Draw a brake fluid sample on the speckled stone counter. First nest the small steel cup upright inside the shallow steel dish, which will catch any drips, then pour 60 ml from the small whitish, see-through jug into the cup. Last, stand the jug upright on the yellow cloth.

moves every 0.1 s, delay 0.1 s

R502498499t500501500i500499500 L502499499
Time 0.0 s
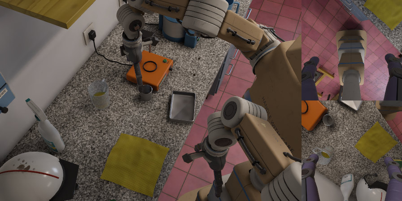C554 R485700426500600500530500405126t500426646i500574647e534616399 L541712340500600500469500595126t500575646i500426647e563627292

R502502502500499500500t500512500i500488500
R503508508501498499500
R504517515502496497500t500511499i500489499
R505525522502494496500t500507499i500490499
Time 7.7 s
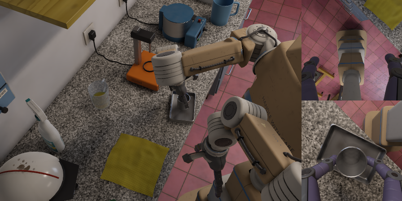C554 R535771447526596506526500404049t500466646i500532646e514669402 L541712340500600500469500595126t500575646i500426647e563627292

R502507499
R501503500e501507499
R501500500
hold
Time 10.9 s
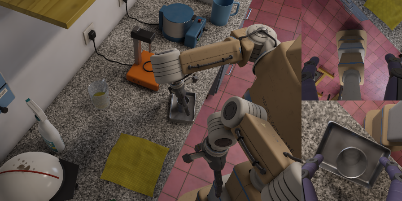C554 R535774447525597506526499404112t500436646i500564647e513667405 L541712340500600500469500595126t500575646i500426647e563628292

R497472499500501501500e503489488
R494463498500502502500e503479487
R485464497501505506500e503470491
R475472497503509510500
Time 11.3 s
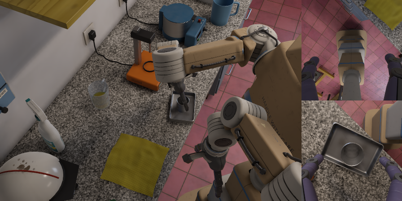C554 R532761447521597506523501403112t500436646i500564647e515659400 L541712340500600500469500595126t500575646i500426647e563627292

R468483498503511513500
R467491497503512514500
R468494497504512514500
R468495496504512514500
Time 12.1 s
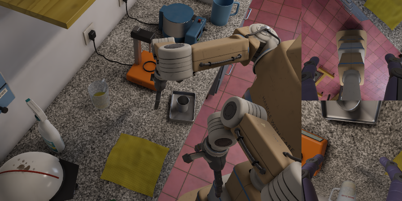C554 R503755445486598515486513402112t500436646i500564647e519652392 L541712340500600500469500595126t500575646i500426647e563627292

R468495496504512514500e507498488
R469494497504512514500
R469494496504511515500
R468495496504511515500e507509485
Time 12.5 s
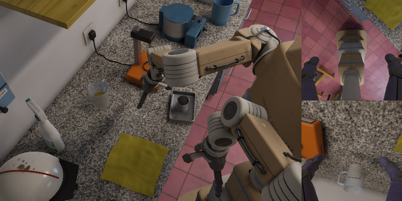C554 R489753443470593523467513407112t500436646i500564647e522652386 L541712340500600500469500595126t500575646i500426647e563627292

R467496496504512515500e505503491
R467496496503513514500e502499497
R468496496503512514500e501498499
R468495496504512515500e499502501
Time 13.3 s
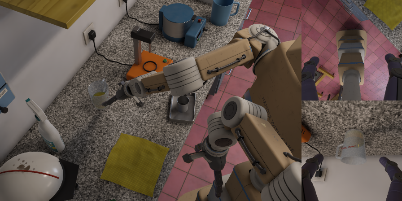C554 R458752443449573545435501424112t500436646i500564647e522659385 L541712340500600500469500595126t500575646i500426647e563627293

R475512516502503504500
R484510513501501502500
R493504508e496515508
Re499509502
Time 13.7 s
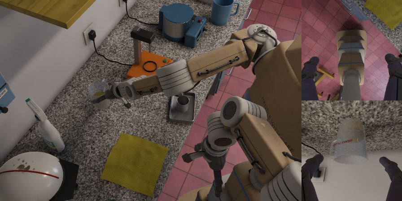C554 R449757449448571548432500426112t500436646i500564647e518666391 L541712340500600500469500595126t500575646i500426647e563627292

hold
hold
R500505502t500502500i500498500
R497511504t500505500i500495500
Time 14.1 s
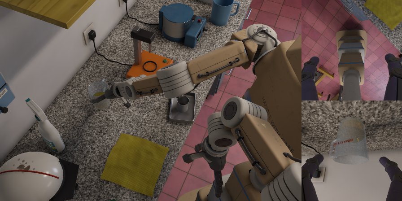C554 R449758449448571548433500426111t500436646i500564647e518668391 L541712340500600500469500595126t500575646i500426647e563627292

R495516506
R495518506i500495500
R494520506t500502500
R494520507t500502500
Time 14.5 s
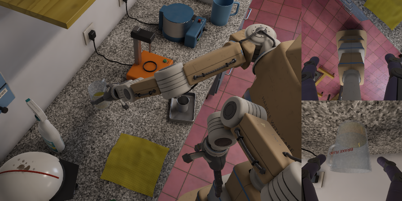C554 R446766452448571548432500426100t500441646i500558647e517676396 L541712340500600500469500595126t500575646i500426647e563627292

R494520507500499500500t500500501i500496500
R495518507t500504501i500490501
R496515506t500501500i500497500
R497510504i500503500
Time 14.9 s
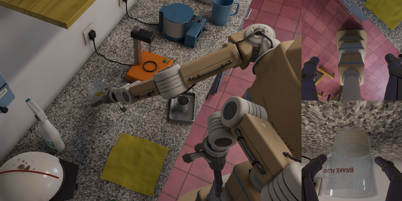C554 R443774455448571547433500426091t500444647i500551647e517684403 L541712340500600500469500595126t500575646i500426647e563627292

R499504501
hold
R502498499
hold
Rt500505500i500496500
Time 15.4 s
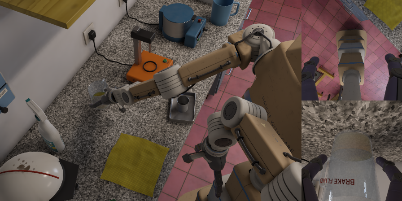C554 R443776455448571547433500426097t500443646i500557647e517686404 L541712340500600500469500595126t500575646i500426647e563627292

hold
Ri500495500
Rt500502500i500495500
Ri500495500
Rt500502500i500495500
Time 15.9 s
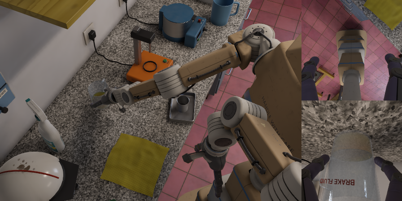C554 R443776455448571547433500426086t500448646i500551647e517686404 L541712340500600500469500595126t500575646i500426647e563627292

Rt500503500i500495500
Rt500503500i500499500
Rt500503500i500501500
Rt500502500i500495500
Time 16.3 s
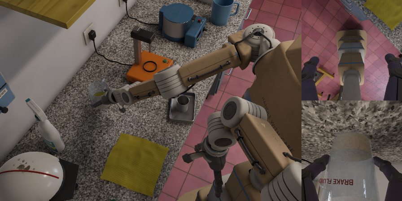C554 R443776455447571547433500426081t500450646i500548647e517686404 L541712340500600500469500595126t500575646i500426647e563627292

Rt500510500i500482499
Rt500518498i500470496
Rt500521498i500468495
Rt500523497i500468494
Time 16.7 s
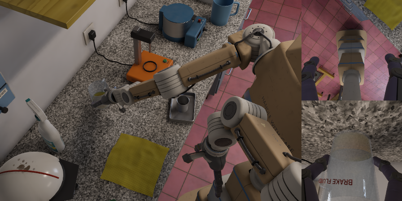C554 R443776455448571547433500426077t500452646i500545647e517686404 L541712340500600500469500595126t500575646i500426647e563627292

hold
Ri500468494
hold
hold
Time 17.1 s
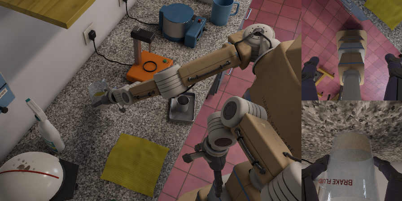C554 R443776455448571547433500426076t500452646i500545647e517686404 L541712340500600500469500595126t500575646i500426647e563627292

hold
hold
R502497499
hold
hold
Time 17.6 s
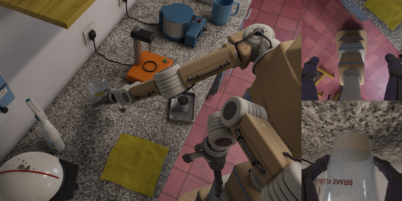C554 R443776455448571547433500426076t500452646i500545647e517686404 L541712340500600500469500595126t500575646i500426647e563627292

R501489499
R501479499
R501468499
R503462499501500500500
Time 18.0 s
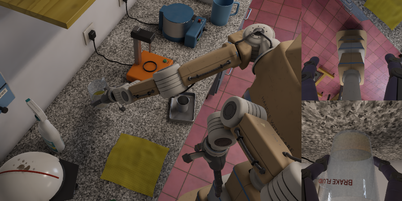C554 R443771455447571547433500426076t500452646i500545647e516680402 L541712340500600500469500595126t500575646i500426647e563627292

R506459499501497500500
R511460500501493500500
R517472501500488500500
R522483501500484500500
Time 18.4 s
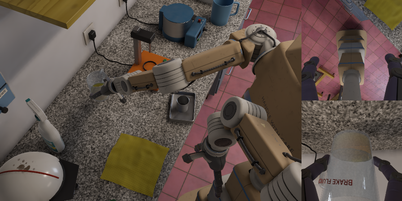C554 R445756455444570544439500421076t500452646i500545647e516667396 L541712340500600500469500595126t500575646i500426647e563627292

R525492502500482499500
R525497502500482499500
R524499502500482500500
R525500502500482500500
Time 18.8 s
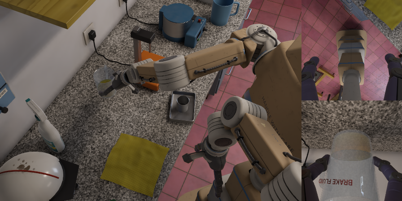C554 R455754456435571528461500408076t500452646i500545647e516666396 L541712340500600500469500595126t500575646i500426647e563627292

R525500501500482500500
R525500501500482500500
R525499502500482500500
R524499502500482500500
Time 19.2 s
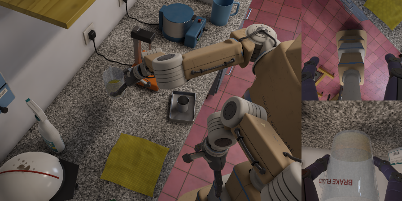C554 R464755456430571511486501401076t500452646i500545647e514671402 L541712340500600500469500595126t500575646i500426647e563627292

R524499502501481501500
R524500504502482501500e496519546
R525499506502482500500e492481573
R523498502501481501500e496461585
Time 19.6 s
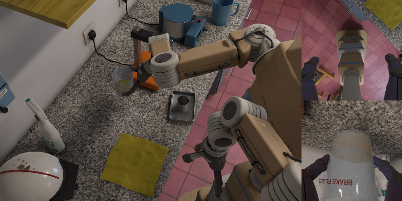C554 R474755457429571495510504401076t500453646i500546647e512675422 L541712340500600500469500595126t500575646i500426647e563627292

R522497497501480502500e506465578
R523497497501480502500e514477567
R524497498502480502500e516486555
R523497499503480502500e517491545
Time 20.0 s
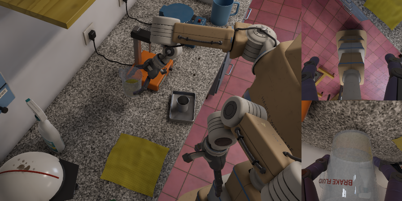C554 R483755458431569479536507407076t500453646i500545647e515664450 L541712340500600500469500595126t500575646i500426647e563627292

R523498499503481503500e518496538
R523498500503482503500e517498533
R523497501504482503500e517499528
R523497501504482503500e515499523
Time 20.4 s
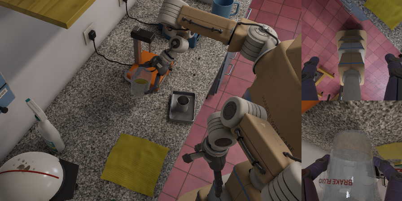C554 R492755458435568465558514420076t500453646i500545647e522663463 L541712340500600500469500595126t500575646i500426647e563627292

R523497500505482504500e515499520 Le500500503
R522497500505483504500e514500518 Le501501503
R523497501505482504500e514499516
R522498501504482504500e514499516
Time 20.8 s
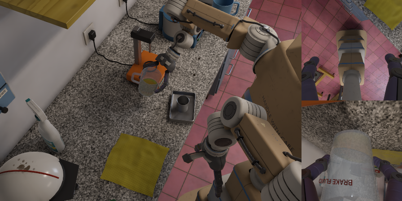C554 R501755458442567454575523438076t500453646i500546647e528662471 L541712340500600500469500595126t500575646i500426647e563627292

R521499501505484505500e513500514
R520502500506486507500e516502515
R517505499507488511500e520505519
R515508499508491513500e524508521
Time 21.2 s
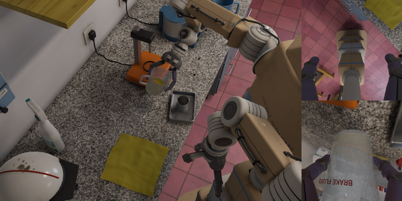C554 R509756458447566447584534458076t500453646i500546647e535663478 L541712340500600500469500595126t500575646i500426647e563627292

R511509500509495515500e531509524
R508510501509498516500e551506534
R507508498507499516500e558510532
R507504495506499516500
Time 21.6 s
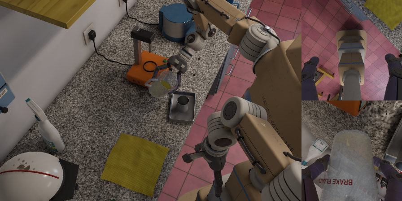C554 R512760459437560451577556469076t500453646i500546647e554667490 L541712340500600500469500595126t500575646i500426647e563627292

R508500496507499516500
R508499496508500517500
R507499497507500515500e530523504 L501499499
R507499498506500513500i500466493
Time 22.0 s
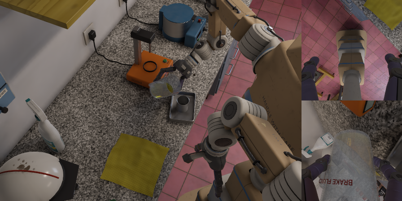C554 R514761457424548455561575475076t500453646i500546647e569675494 L541712340500600500469500595126t500575646i500426647e563627292

R505499498504500510500
R505499498503500506500
R502498499501500503500
hold
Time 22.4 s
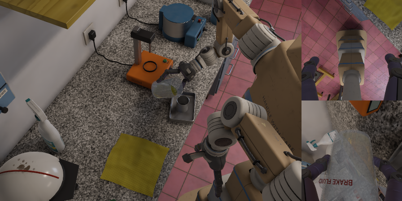C554 R516761457419540458552583480076t500453646i500546647e574680494 L541712340500600500469500595126t500575646i500426647e563627292

R501498499
hold
hold
hold
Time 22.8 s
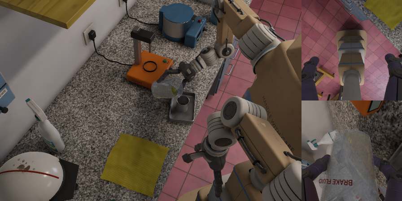C554 R516762457419540458552583480076t500453646i500546647e574680494 L541712340500600500469500595126t500575646i500426647e563627292

hold
hold
hold
hold
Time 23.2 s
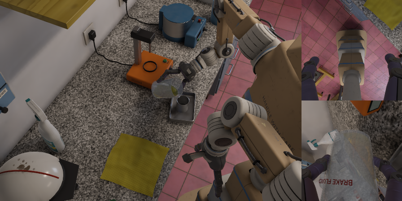C554 R516762457419540458552583480076t500453646i500546647e574680494 L541712340500600500469500595126t500575646i500426647e563627292

hold
hold
R502498500500499502500e500505499
R502499500501499504500e501509498
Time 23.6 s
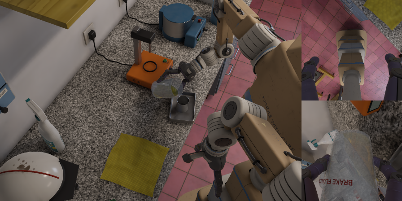C554 R516762457419540458552583480076t500453646i500546647e574681494 L541712340500600500469500595126t500575646i500426647e563627292

R502500500502500505500
R502499499502500506500
R502499499503500506500
R502499499503500507500
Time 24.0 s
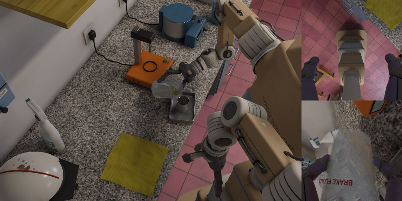C554 R516762457416535458545587482076t500453646i500546647e577685493 L541712340500600500469500595126t500575646i500426647e563627292

R502499499503500507500e505512496
R502499499502500506500
R501498499502500505500
R502498499501500504500
